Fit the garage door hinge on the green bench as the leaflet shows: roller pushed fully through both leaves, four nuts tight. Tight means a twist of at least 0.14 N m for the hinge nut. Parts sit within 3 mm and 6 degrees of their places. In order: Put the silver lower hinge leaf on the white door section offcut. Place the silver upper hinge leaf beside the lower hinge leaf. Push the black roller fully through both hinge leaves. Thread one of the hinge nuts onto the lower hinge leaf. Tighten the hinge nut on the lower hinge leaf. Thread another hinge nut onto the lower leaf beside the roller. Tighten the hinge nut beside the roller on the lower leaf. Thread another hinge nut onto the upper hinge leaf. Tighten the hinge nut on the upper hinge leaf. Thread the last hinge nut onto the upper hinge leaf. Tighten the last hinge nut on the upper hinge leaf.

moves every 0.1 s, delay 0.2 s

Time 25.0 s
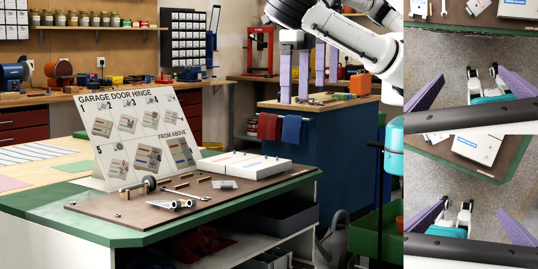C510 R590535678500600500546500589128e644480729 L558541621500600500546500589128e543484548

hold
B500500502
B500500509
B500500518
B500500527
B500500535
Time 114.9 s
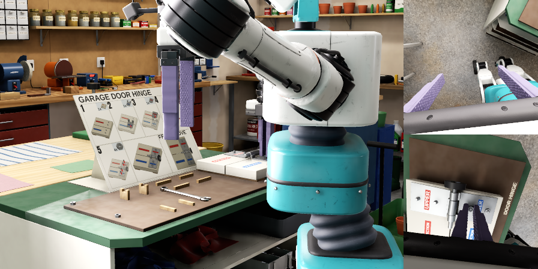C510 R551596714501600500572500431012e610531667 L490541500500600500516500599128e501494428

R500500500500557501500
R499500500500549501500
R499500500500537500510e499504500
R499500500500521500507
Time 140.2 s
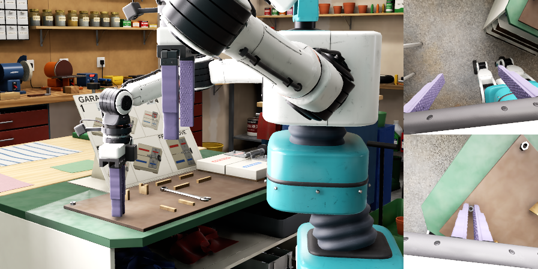C510 R450602588499600500514500599012e498521645 L490541500500600500516500599128e501493428

R505462508500497500500e505481507
R511469517500492499500
R519482530500486499500
R524494541500481500500
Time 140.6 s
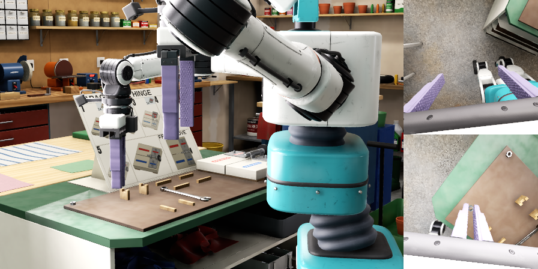C510 R451587589499600500513500599012e500514647 L490541500500600500516500599128e501493428

R528500546500479500500
R529501547501478499500
R529500547501477499500e541499532
R529500547501477499500
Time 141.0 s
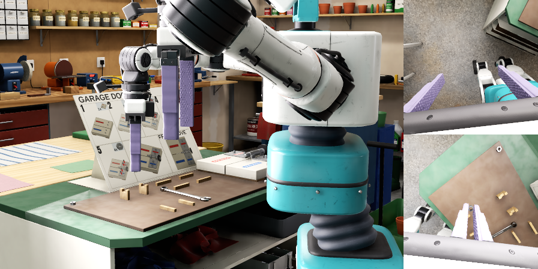C510 R462582608499600499482501598012e516514665 L490541500500600500516500599128e501493428

R529500547501478499500
R529501548501478499500
R529501548501478499500
R529500547500477499500
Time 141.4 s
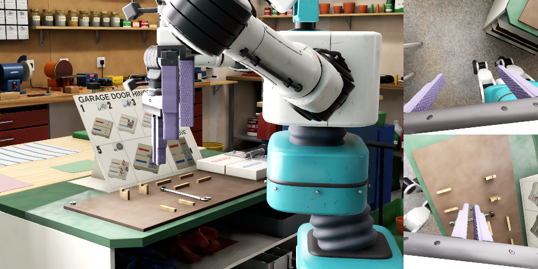C510 R473582626499600500453500588012e532515675 L490541500500600500516500599128e501493428

R529500547500477500500
R529500547501477500500
R528500548501477500500
R528500548501478499500
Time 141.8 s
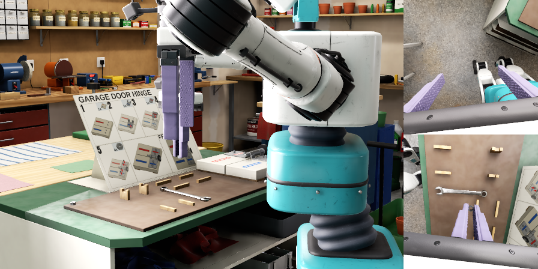C510 R486582648499600499426500567012e554517682 L490541500500600500516500599128e501493428

R529501547501478499500
R529501547501477500500
R529500548501477500500
R529500548501477500500e528506494 Le500500500
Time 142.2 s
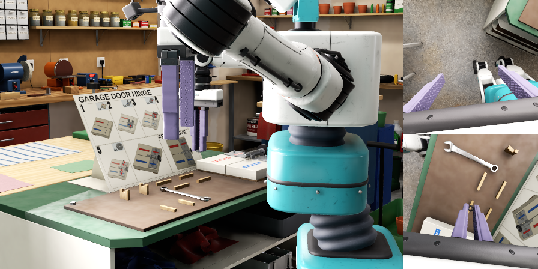C510 R501582671500600499406500534012e577520682 L490541500500600500516500599128e501493428

R528500547501477500500e523507494
R528500547501477500500e519505494
R529500547501477499500
R529500548501477500500
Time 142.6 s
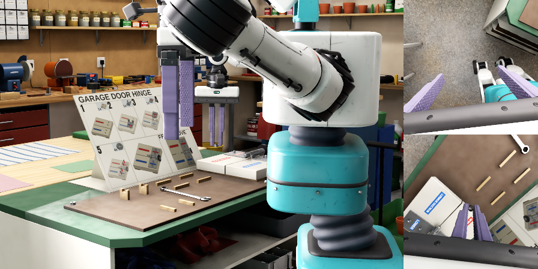C510 R514582693499600499400499499012e588522679 L490541500500600500516500599128e501493428

R529500548501478500500
R527501546501478500500
R524502539501481500500
R519504532501485500500
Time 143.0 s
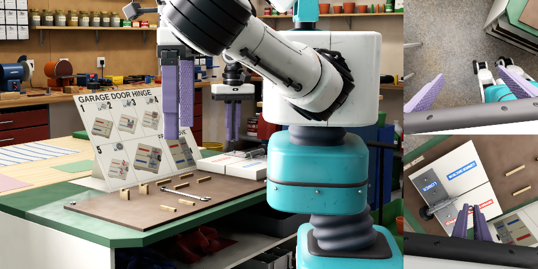C510 R527582714499600499406499466012e592522678 L490541500500600500516500599128e501493428

R512509522501489499500
R507514513501493499500e498502500
R503511507e499505500
R501504502501499501500e500502501
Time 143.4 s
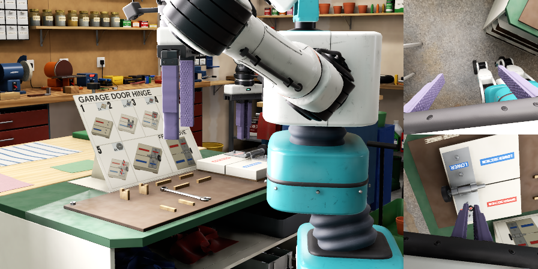C510 R534584725500600499414499448012e591521678 L490541500500600500516500599128e501493428

R500500500
hold
R499501500
R499509500
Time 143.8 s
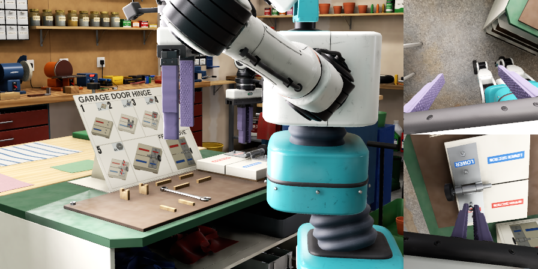C510 R535587727499600500416500446012e592522678 L490541500500600500516500599128e501493428

R500516500
R500515500
R500511500
R500509500
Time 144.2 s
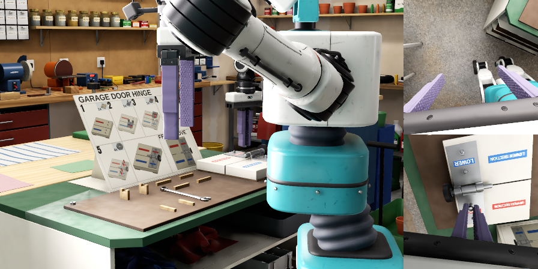C510 R535591727500600500416500446012e592522678 L490541500500600500516500599128e501493428

R500507500500504500500
R500504500500525500500
R500502500500547500500
R500502500500556500500e498502501
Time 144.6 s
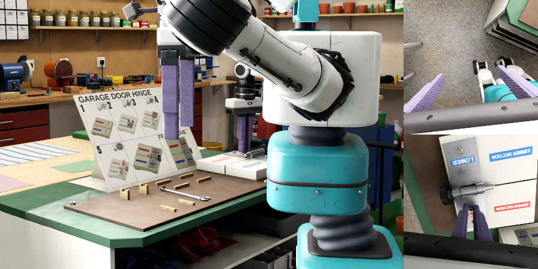C510 R535595727500600500415500448012e591522678 L490541500500600500516500599128e501493428

R500502500499558500500
R500502500499559500500
R500502500500559500500
R500502500500559500500e501502499
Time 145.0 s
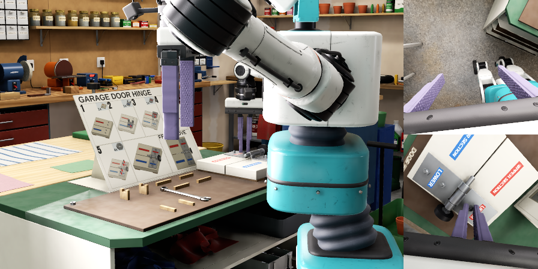C510 R535595727500600500403500524012e591522678 L490541500500600500516500599128e501493428

R500502500500559500500
R500502500500559500500
R499502500500559500500
R499502500500559500500e499502500
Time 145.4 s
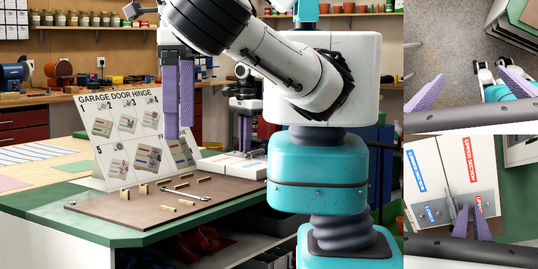C510 R535595727500600500458500591012e591522678 L490541500500600500516500599128e501493428

R499502500500559501500
R499502500500559501500
R499502500499559500500
R499502500499559500500e500502499
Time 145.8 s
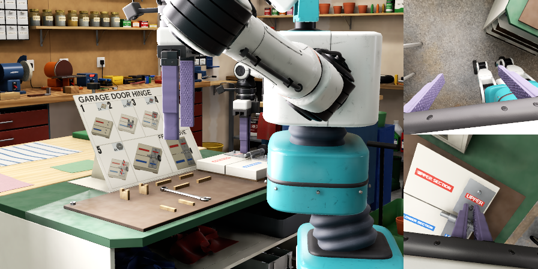C510 R535595727500600500545500589012e592523678 L490541500500600500516500599128e501493428

R499502500500559501500
R499502500500558501500
R499502500500558500500
R499502501499559500500
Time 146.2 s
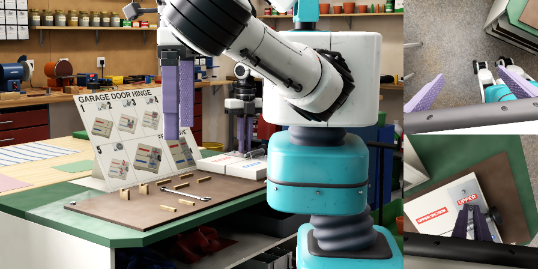C510 R535595727500600500598500520012e592523678 L490541500500600500516500599128e501493428

R499502501499559501500e499503500
R499502501500559500500
R499502501500559500500
R499502501500559500500
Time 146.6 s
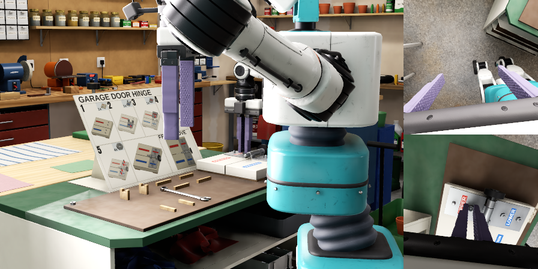C510 R535595727500600500577500436012e591523678 L490541500500600500516500599128e501493428

R500502501500558500500e501501499
R500502501500552500500
R500502500500543500500
R500502500500526500500
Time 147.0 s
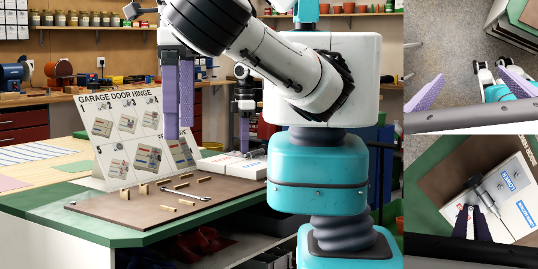C510 R534595727500600500499500400012e591522678 L490541500500600500516500599128e501493428

hold
hold
hold
R500502500500500500510
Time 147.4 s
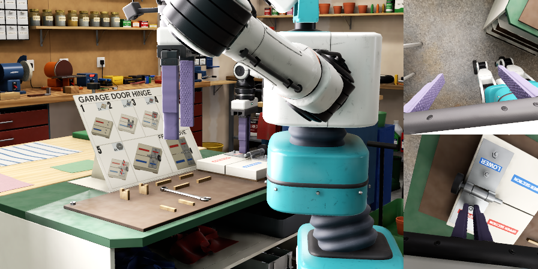C510 R534595727500600500459500409012e591522678 L490541500500600500516500599128e501493428

R500502500500500500507
hold
hold
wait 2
R500499500500486500500
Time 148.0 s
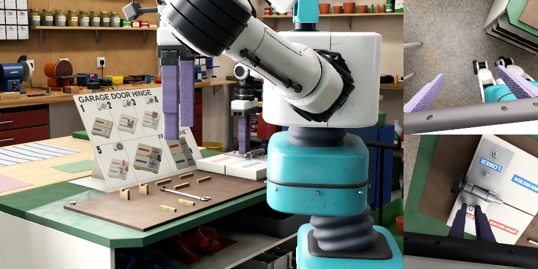C510 R534596727500600500458500409019e591522678 L490541500500600500516500599128e501493428

R500499499500463500500
R500500499500447500500e502503498
R500500500500442500500
R500500501500442500500
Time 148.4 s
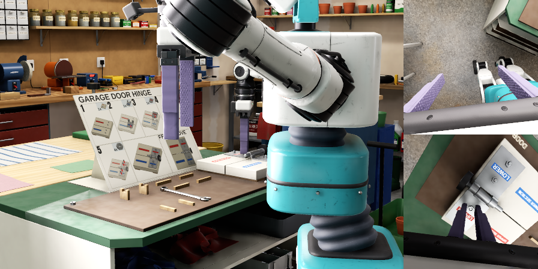C510 R534596727500600500506500400019e591523678 L490541500500600500516500599128e501493428

R501500500500442500500
R500499500500441500500
R500500500500441500500e499501500
R500500500500442500500
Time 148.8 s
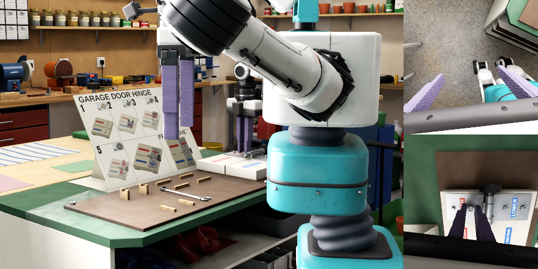C510 R535596727500600500582500442019e591522678 L490541500500600500516500599128e501493428

R500500500500442500500
R500500500500441500500e499502500
R500500500500441500500
R500500500501442500500
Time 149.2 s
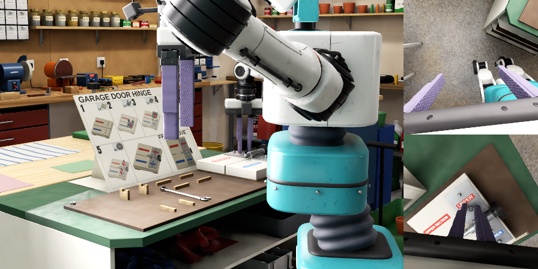C510 R535596727500600500599500517019e591522678 L490541500500600500516500599128e501493428

R500501500501442500500
R500500500500442500500
R500500500500442500500e499502500
R500500500500441500500
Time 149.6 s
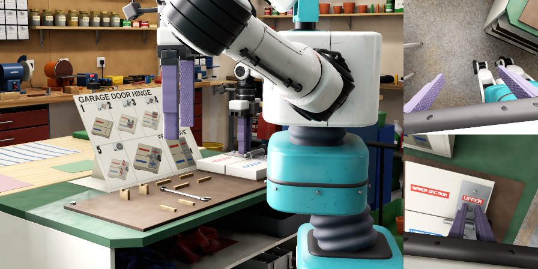C510 R535596727500600500548500588019e591522678 L490541500500600500516500599128e501493428

R500500500501441500500
R500500500501442500500
R500500500500442500500e499501500
R500500500500442500500
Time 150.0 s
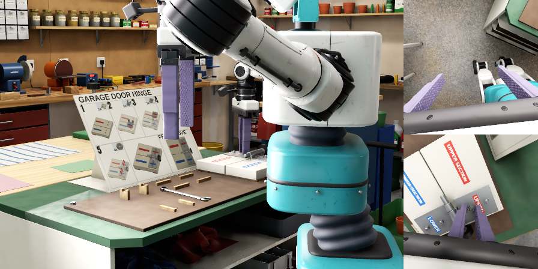C510 R535596727500600500452500588019e591522678 L490541500500600500516500599128e501493428

R500500500501441500500
R500500500501446500500
R500500500500454500500e499502500
R500500500500468500481
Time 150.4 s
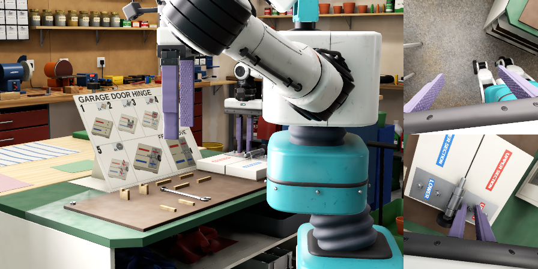C510 R535596727500600500404500528019e591522678 L490541500500600500516500599128e501493428

R500500500500486500500
R500500500500497500500
hold
hold
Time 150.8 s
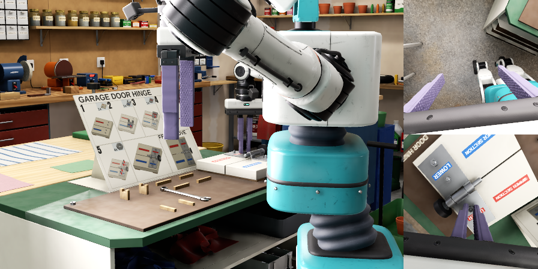C510 R535596727500600500400500490012e591522678 L490541500500600500516500599128e501493428

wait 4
R500500500500525500500
R500500500500550500500
R500500500500557500500e501502499
R500500500500558500500
R500500500500559500500
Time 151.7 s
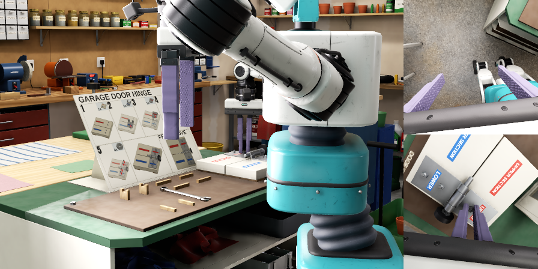C510 R535596727500600500407500538012e591522678 L490541500500600500516500599128e501493428

R500500500500558500500
R500500500500558500500e499502500
R500500500500559500500
R500500500500559500500
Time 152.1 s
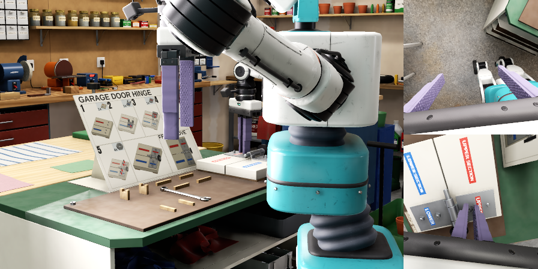C510 R535596727500600500471500596012e591523678 L490541500500600500516500599128e501493428

R500500500499558500500
R500500500499558501500
R500500500500558500500e501502499
R500500500500559500500
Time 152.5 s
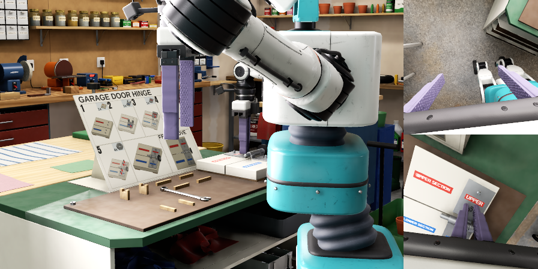C510 R535596727500600500548500588012e591522678 L490541500500600500516500599128e501493428

R500500500500559500500
R500500500500558500500
R500500500500558500500e500503499
R500500500500559500500
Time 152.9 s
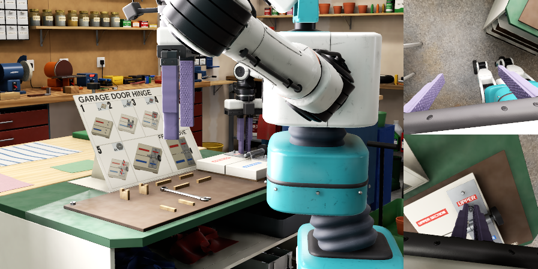C510 R535596727500600500600500506012e591522678 L490541500500600500516500599128e501493428

R500500500500559501500
R500500500500558501500
R499500500500558500500
R499500500500558500500e500503499
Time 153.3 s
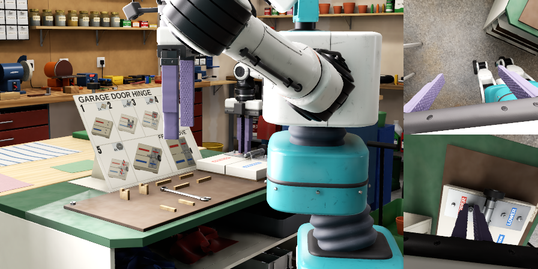C510 R535596727500600500575500434012e591523678 L490541500500600500516500599128e501493428

R499500500500557501500
R499500500500548501500
R499500500500536500510
R499500500500520500507
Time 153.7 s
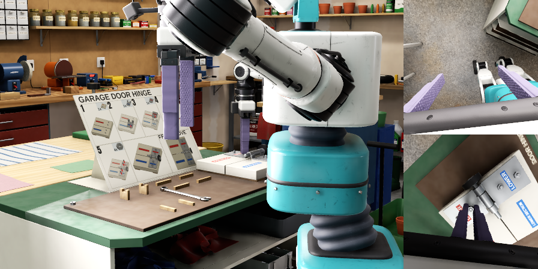C510 R535596727500600500487500401012e591523678 L490541500500600500516500599128e501493428

hold
hold
R501500500500500500500
hold
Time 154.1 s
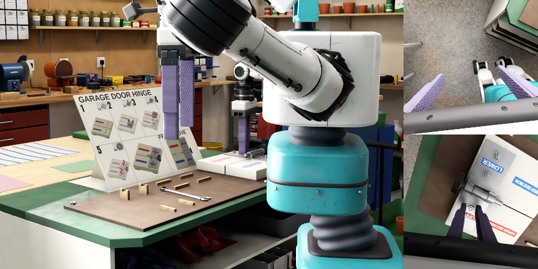C510 R534596727500600500463500407022e591522678 L490541500500600500516500599128e501493428

hold
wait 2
R500500500500475500500
R500500500500450500500
R500500500500442500500e501501499
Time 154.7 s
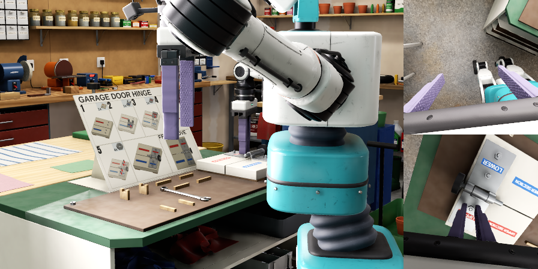C510 R535596727500600500468500405019e591522678 L490541500500600500516500599128e501493428

R500500500500442500500
R500500500500442500500
R500500500500442500500
R500500500500441500500e500504499
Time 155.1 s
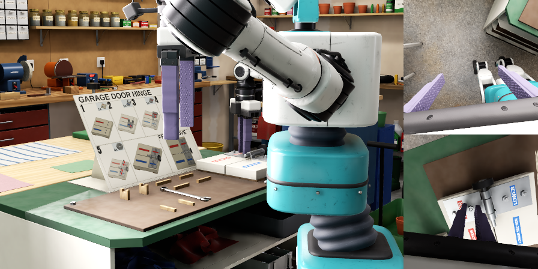C510 R535596727500600500561500421019e591522678 L490541500500600500516500599128e501493428

R500500500500441500500
R500500500500442500500
R501500500500442500500
R500500500500442500500
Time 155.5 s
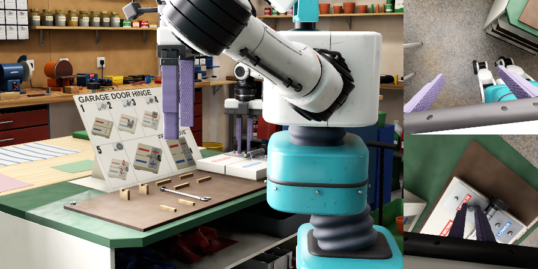C510 R535596727500600500599500488019e591523678 L490541500500600500516500599128e501493428

R500500500500442500500
R500500500501441500500e500502500
R500500500501441500500
R500500500500442500500
